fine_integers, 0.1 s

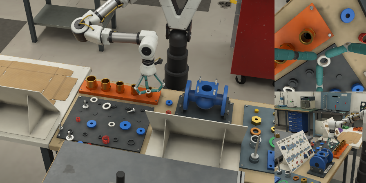R 387 -83 60, 0 -1 -100, 91 41 0, 22, tips 0 -14 164, 17 8 166, -17 8 167. Base. Camera 1956 279 1445, -74 -20 -65, -24 97 -2
38695,-8257,6031,16990,26411,-100,2154,0,-1438,16449,1710,769,16623,-1669,771,16667,0,0,0

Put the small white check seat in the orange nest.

38647,-8526,6029,16991,26439,-17,673,0,-1424,16441,1106,671,16388,-1061,645,16427,-2694,-4423,22
